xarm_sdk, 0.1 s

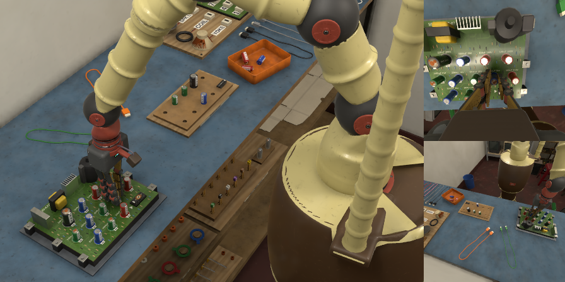R 562 164 815, 0 0 -100, -12 -99 0, 16. Camera -86 982 1961, 31 -66 -69, -90 -44 1
arm.set_servo_cartesian([562.3, 163.9, 814.8, 179.7, 0.0, -7.1])
arm.set_gripper_position(100)

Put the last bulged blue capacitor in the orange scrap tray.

arm.set_servo_cartesian([562.4, 162.4, 836.9, 179.6, 0.0, -7.0])
arm.set_gripper_position(0)
